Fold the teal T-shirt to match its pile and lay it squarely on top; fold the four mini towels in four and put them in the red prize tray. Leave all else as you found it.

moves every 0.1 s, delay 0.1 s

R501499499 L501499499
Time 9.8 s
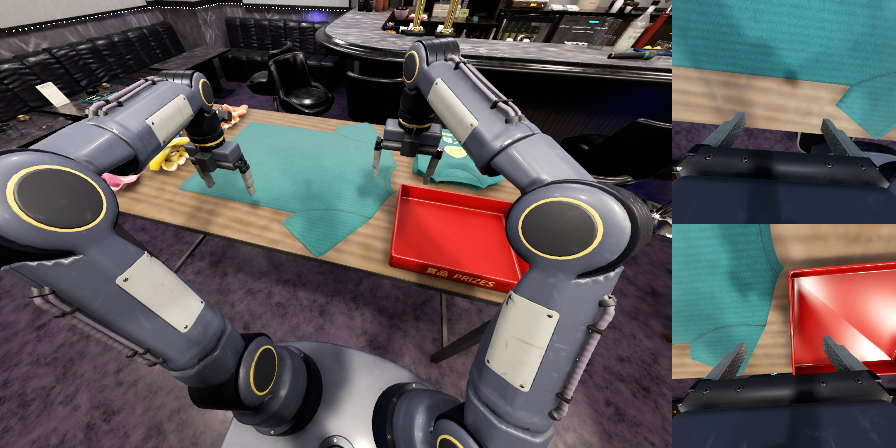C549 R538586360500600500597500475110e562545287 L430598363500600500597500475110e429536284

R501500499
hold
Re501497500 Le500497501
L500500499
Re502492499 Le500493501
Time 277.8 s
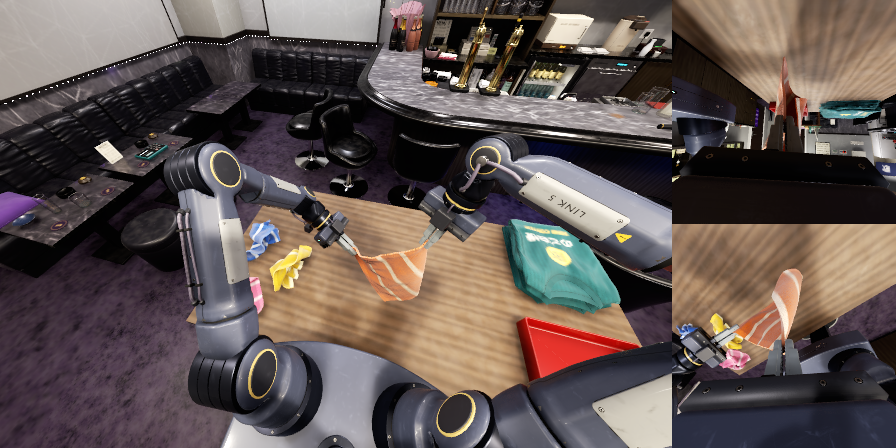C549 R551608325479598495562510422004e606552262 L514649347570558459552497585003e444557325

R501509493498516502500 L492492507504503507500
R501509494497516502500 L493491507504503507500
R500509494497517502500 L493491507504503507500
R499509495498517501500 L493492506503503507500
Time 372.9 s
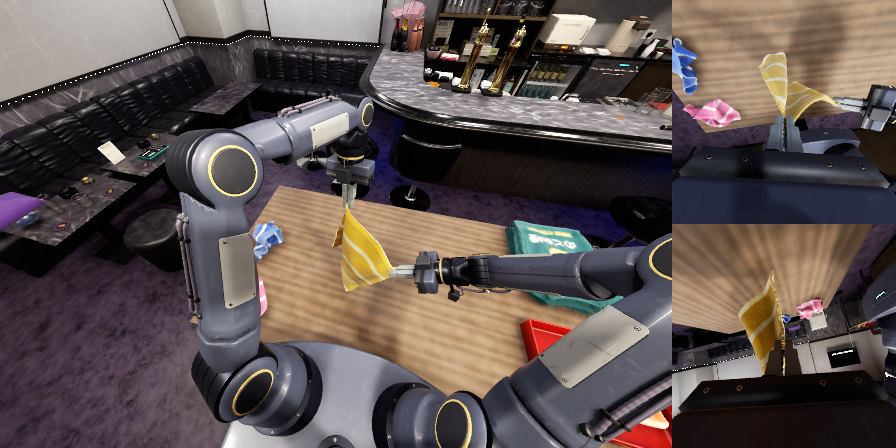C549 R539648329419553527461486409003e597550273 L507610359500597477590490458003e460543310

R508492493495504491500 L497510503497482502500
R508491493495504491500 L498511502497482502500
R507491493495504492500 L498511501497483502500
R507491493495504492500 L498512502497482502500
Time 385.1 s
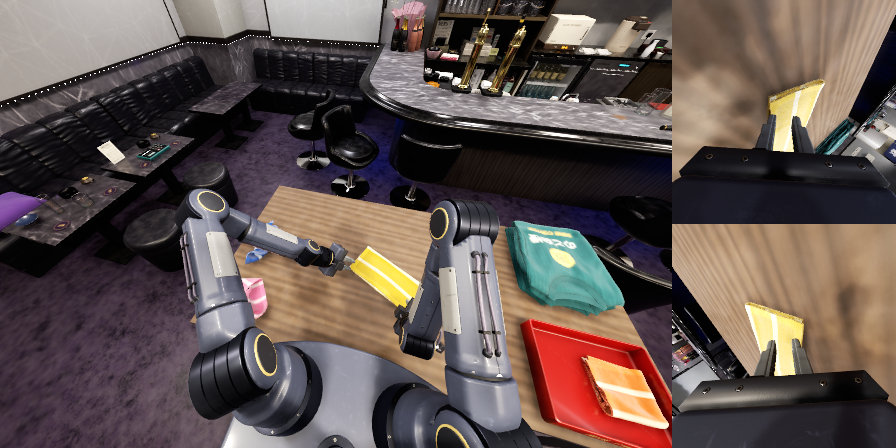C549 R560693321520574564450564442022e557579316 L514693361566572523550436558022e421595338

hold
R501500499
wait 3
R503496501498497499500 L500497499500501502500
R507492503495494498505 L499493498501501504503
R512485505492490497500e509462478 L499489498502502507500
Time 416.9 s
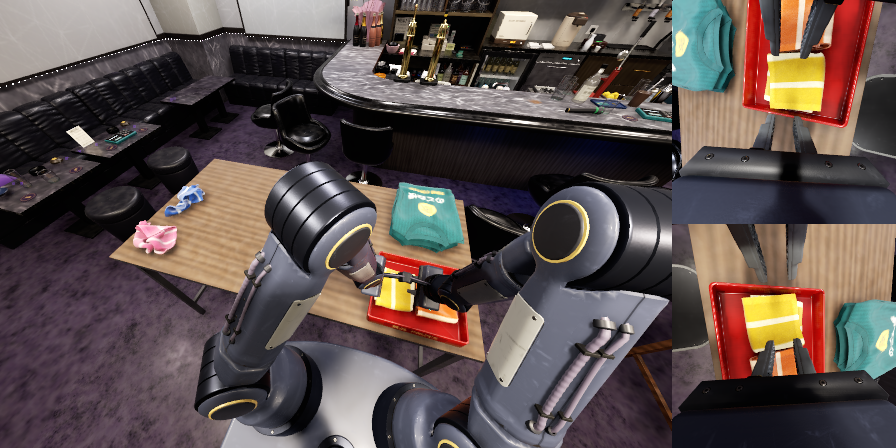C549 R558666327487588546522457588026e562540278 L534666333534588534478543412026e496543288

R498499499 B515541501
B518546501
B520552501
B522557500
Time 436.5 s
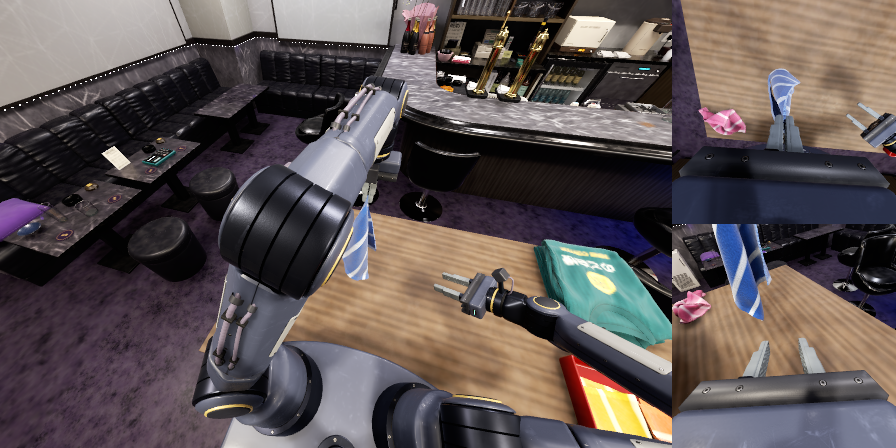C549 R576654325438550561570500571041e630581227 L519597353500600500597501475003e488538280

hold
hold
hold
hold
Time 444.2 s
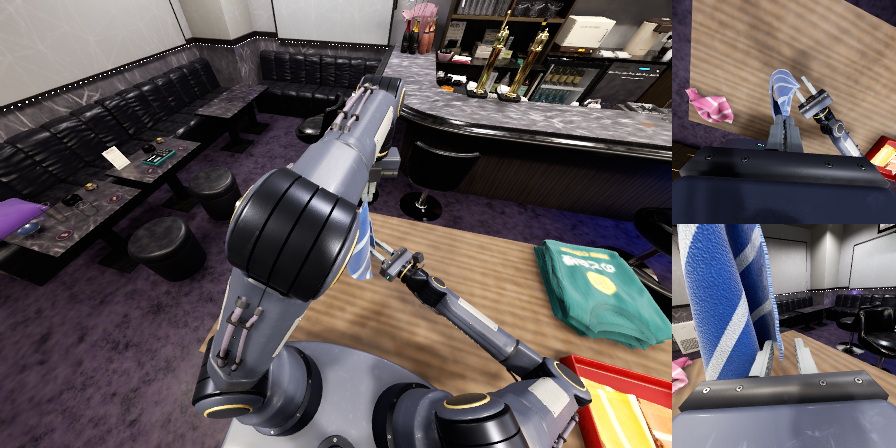C549 R529657360431500573573500569030e622656261 L518597353501600500600499499003e490538279

R499500499500500500484
R498500498500500500470
hold
R498499498
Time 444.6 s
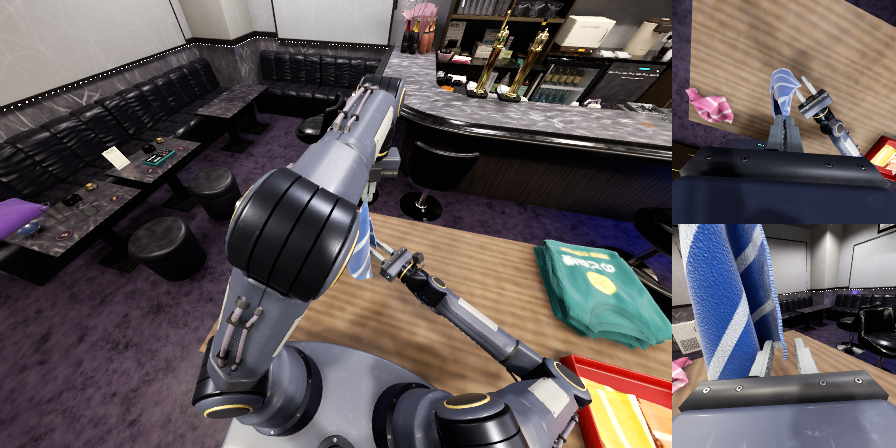C549 R529657360431500573573500569029e622656261 L518597353501600500600499499003e490538279

hold
hold
hold
hold
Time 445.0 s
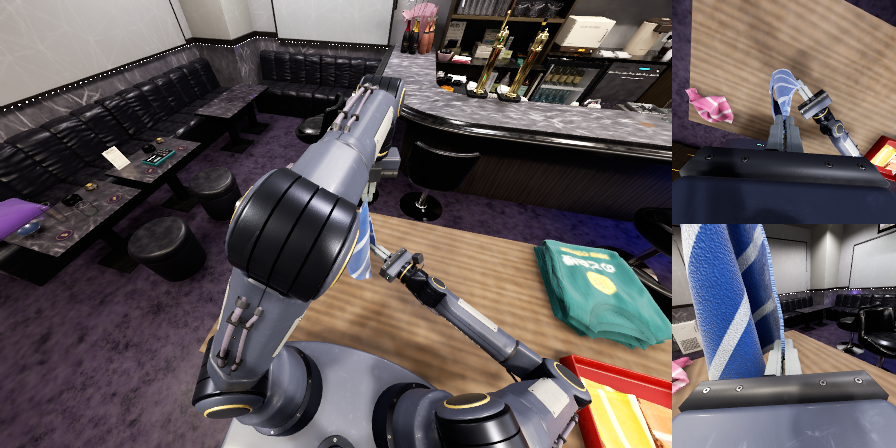C549 R528657360431500573573500569003e622657261 L518597353501600500600499499003e490538279

hold
hold
hold
hold
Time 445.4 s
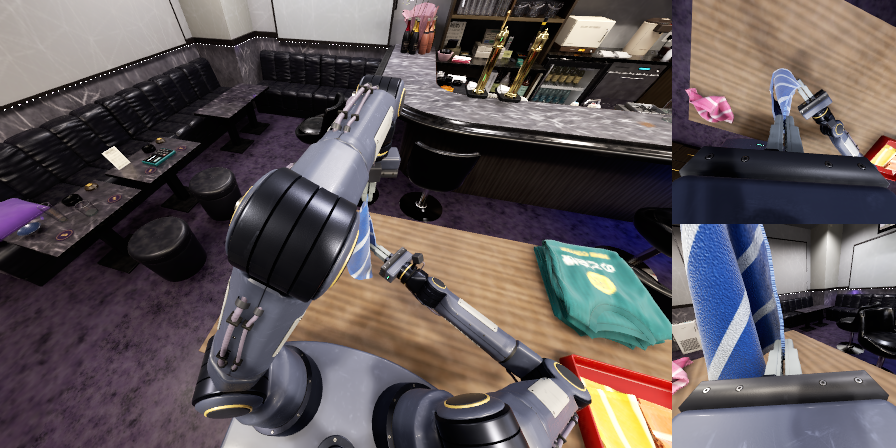C549 R528657360431500573573500569003e622657261 L518597353501600500600499499003e490538279

hold
hold
hold
hold
R500499497499500498500 L498500499500503499500
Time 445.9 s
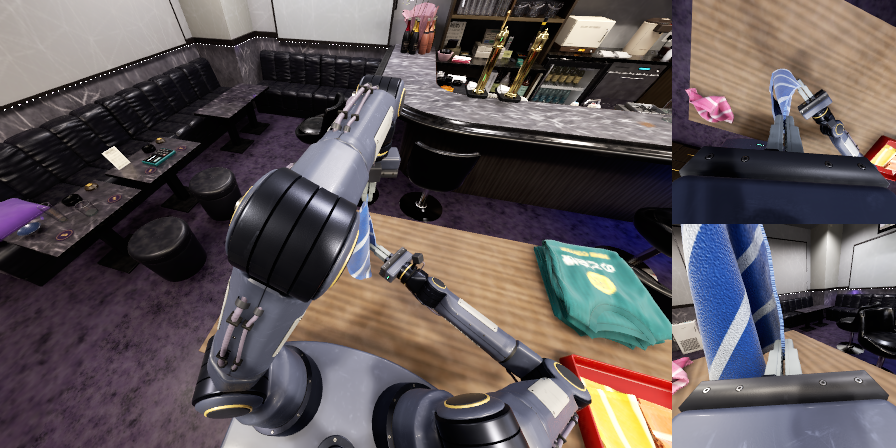C549 R528657360431500573573500569003e622657261 L518597353501600500600499499003e490538279

R503499495497500497500 L497501499500507499500
R505499492495499495500 L495501499501512497500
R507499489494499494500 L494502500501515496500
R507499488493498493500 L493502500501517496500
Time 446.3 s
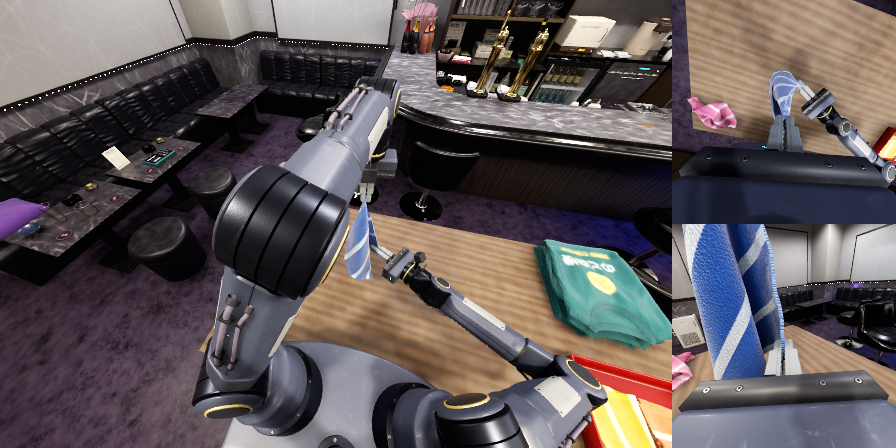C549 R530657358431507572572500569003e625651261 L517598353503600501599497487003e488537279

R508498488493498493500 L494503501501517496500e490496502
R509498488493498492500 L494504501501517496500
R509498487493498492500 L493504501501517495500
R509497487493498493500 L492504501501517496500
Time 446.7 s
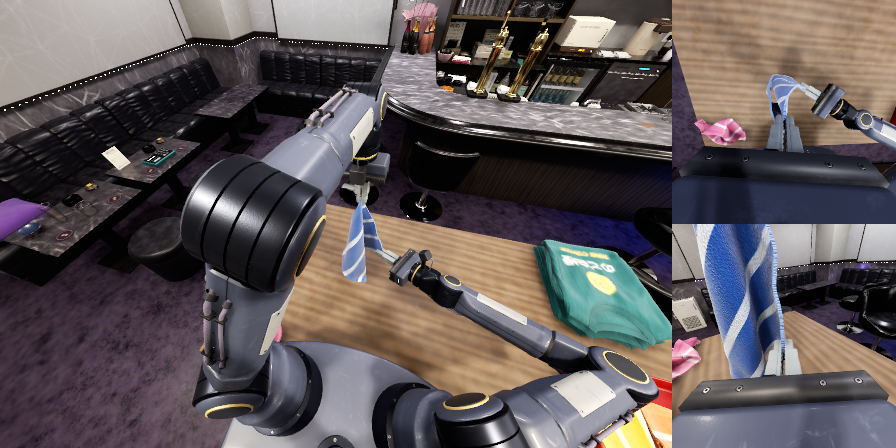C549 R534656353431521569571499571003e632632262 L515599354509600500593492464003e483535280

R509496487493499493500 L493504501501518496500
R509495486493499493500 L493506502501518496500
R509495487493498493500 L492506502501517496500
R509495486493498493500 L492507502501517496500
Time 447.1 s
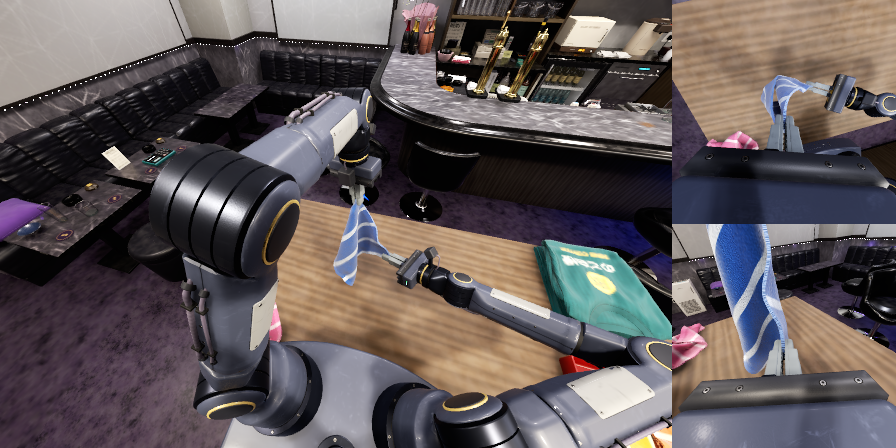C549 R538655348432535565569500572003e634612262 L513602355515599499580487442003e477534282

R509494486493498493500 L492507502501517496500
R509493485493498493500 L493508503501517495500
R510493486493498493500 L493508503501517495500
R509492486493498493500 L493509503501518496500
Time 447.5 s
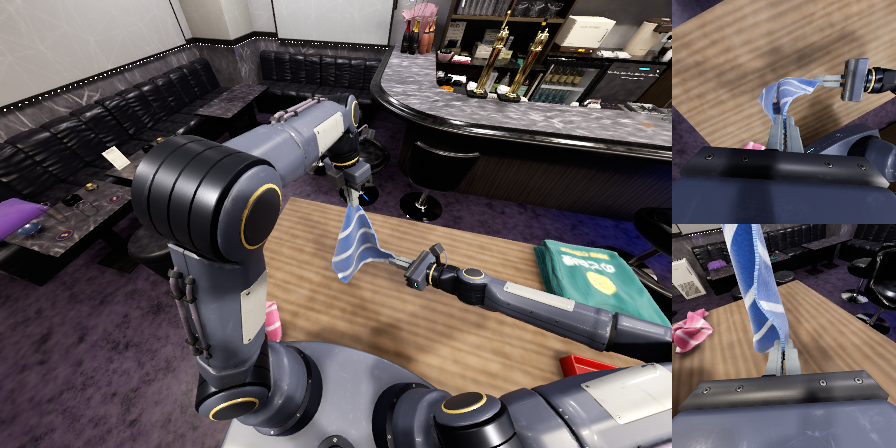C549 R543653342435547559567501574003e631590260 L510605356520598496563484424003e472534286

R509491486493499493500 L493510503501517496500e497502509
R508491485493498493500 L494511502501517496500
R508491485493498493500 L494511502501517496500
R507490486493498493500e467456494 L495511502501517496500
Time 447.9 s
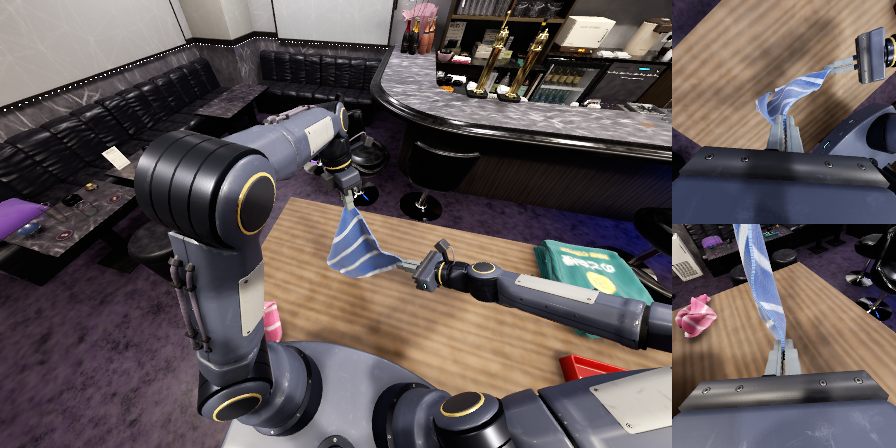C549 R547650337439559553566501575003e622569257 L508610357524597491542482411003e470535289

R507489487493498493500e464457493 L495512502501518496500
R506489487493498493500e465463493 L496513501501518496500
R506489487493498493500e467468492 L497513500501518495500
R506489488493498493500e469473492 L497512500501517495500
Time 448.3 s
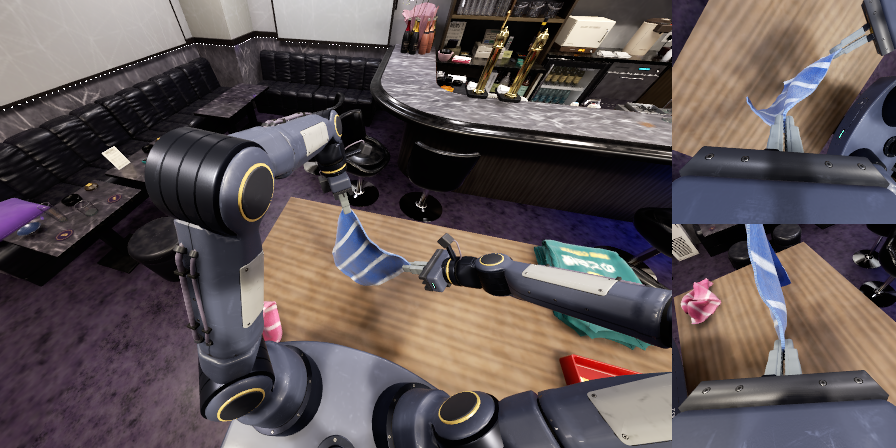C549 R550645331444570545565502576003e609552254 L507615358526595486517481403003e468536294

R506488489493498493500 L498512500502517496500
R505488488493499493500 L498513499502517496500
R504489488493499493500 L499513499501517496500
R503490489493498493500 L499512498501517496500
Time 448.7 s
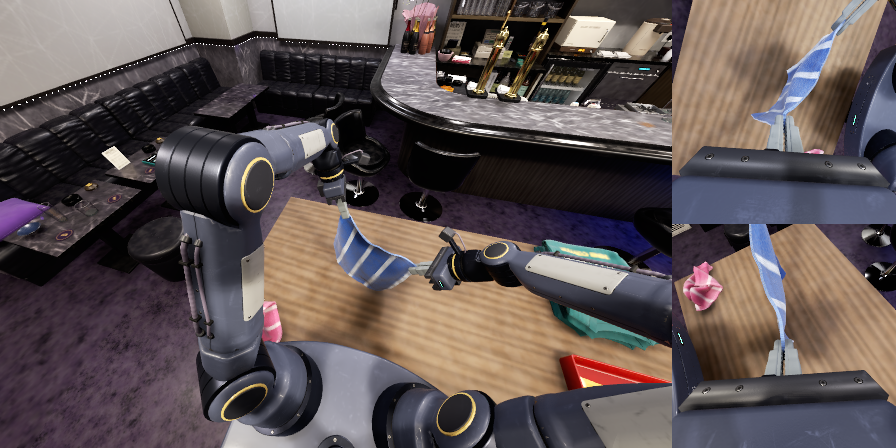C549 R553641327451579537564504577003e597542250 L506620359528594481493483402003e467538299

R504490490493498493500 L500512498501518496500
R503490490493498493500 L500512498501518496500
R502490490493498493500 L500511498501517496500
R502490491493499493500 L501510497501517496500
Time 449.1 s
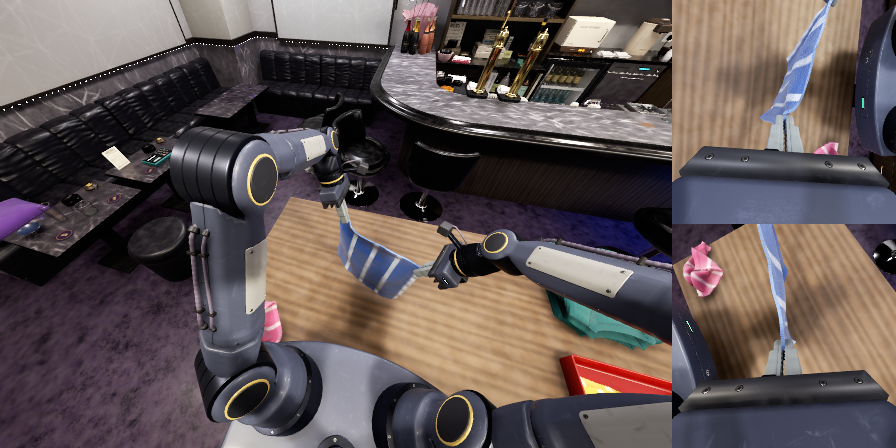C549 R554637323458587528562505578003e591538246 L506626358528593475468485407003e467540303

R502491491493499493500 L501510496501517496500e504506509
R502492491493498493500 L501510496501518496500e505506509
R502492492493498494500 L502510496501517496500
R501494493494498495500 L501507497501514496500
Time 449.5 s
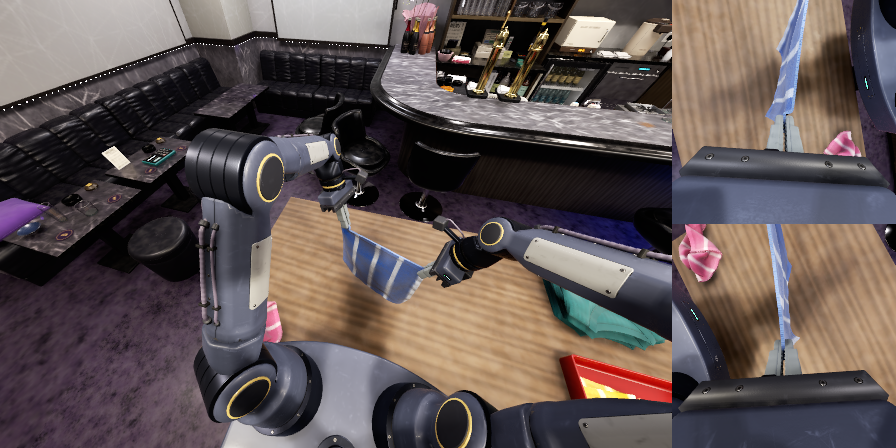C549 R555633320467593518561507579003e588537244 L507630357527591470445488417003e468542307

R500495495495499496500 L500505497501510497500
L500502498
hold
hold
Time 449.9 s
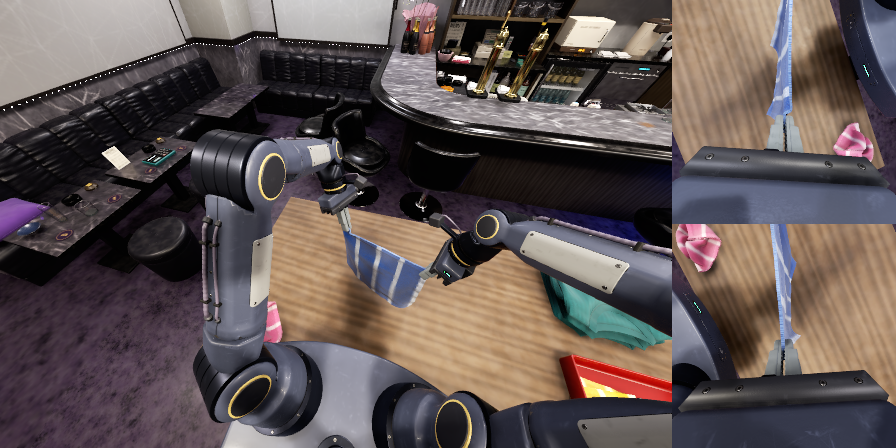C549 R556632318471595512561508579003e587537245 L507632356526591467436491424003e468544309

hold
hold
L499499499500501500500
hold
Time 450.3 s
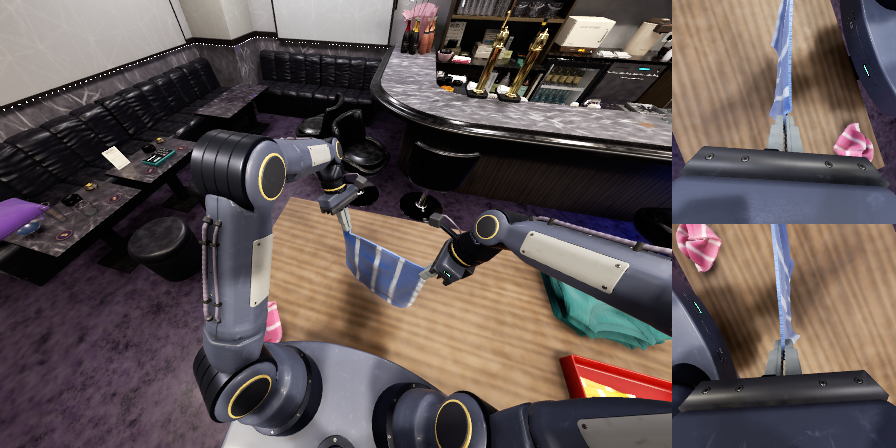C549 R556632318471595512561508579003e587537245 L507632357526591467436491424003e468544309

hold
hold
hold
hold
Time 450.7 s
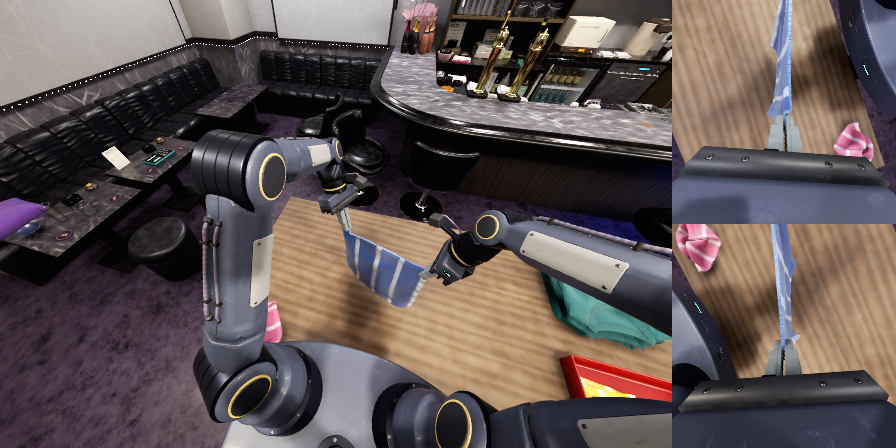C549 R556632318471595512561508579003e587537245 L507632357526591467435491424003e468544310

hold
hold
hold
hold
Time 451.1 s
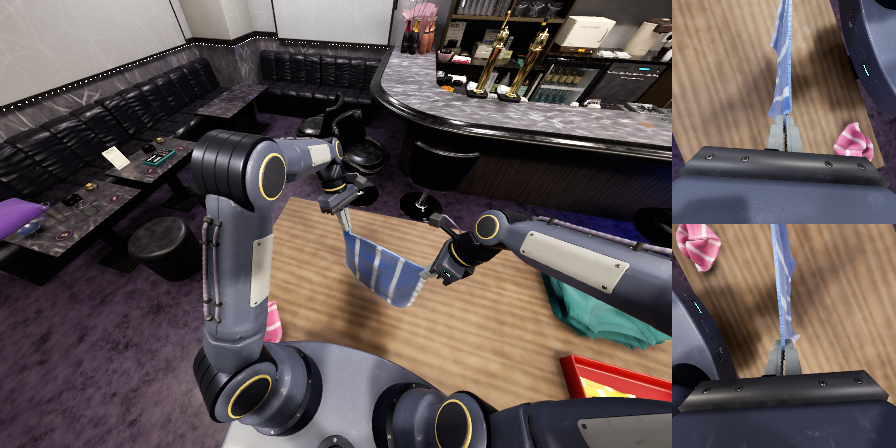C549 R556632318471595512561508579003e587537245 L507632357526591467435491424003e468544310

R499500498 L500500499
R498504497499500501500 L499504499500500501500
R497509497498501502500 L499509499499500502500
R496516497497502503500 L499516499497500503500
R496520497496503503500 L501520500496501503500
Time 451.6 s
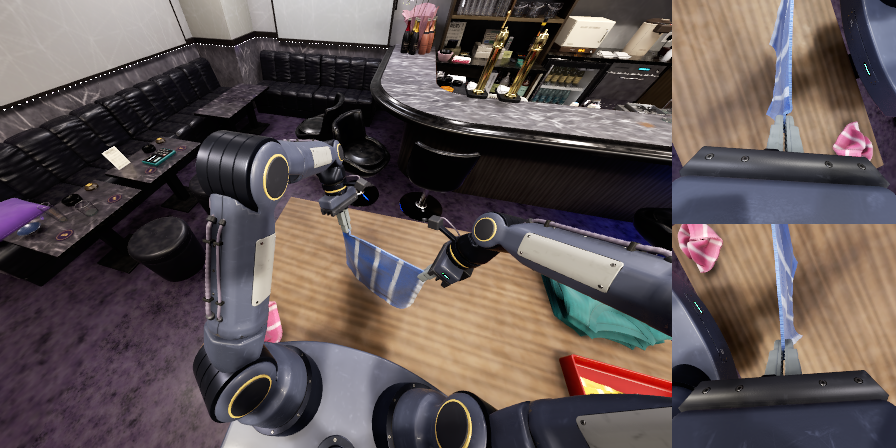C549 R555636318469594511562512578003e589537248 L507636357524591465436488424003e470546312

R500520501496503503500 L505519504496501503500
R506515507497502503500 L509515509497501502500
R512510512 L512510513
R514506515 L514507515
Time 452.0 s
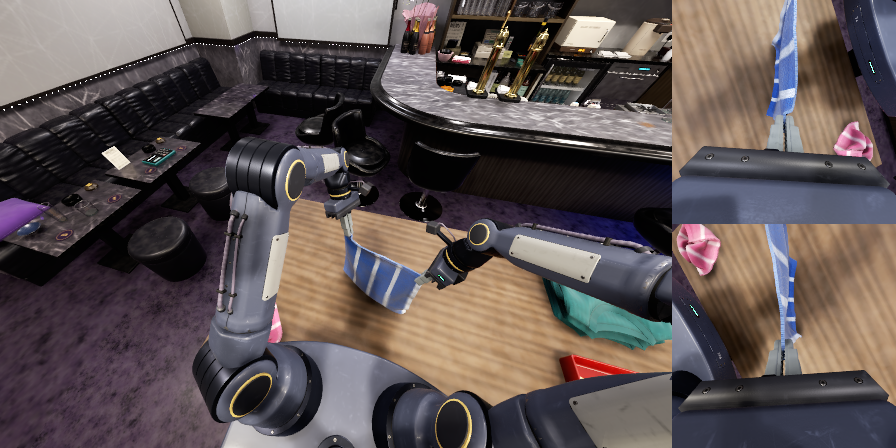C549 R556642319466594508564517575003e591540253 L510642359520590461435483426003e474550316

R515504517 L515504516
R515504518500501499500 L515504517
R515505518 L515505518501500500500e514518512
R515505518501500499500 L515506518501500499500e514519512
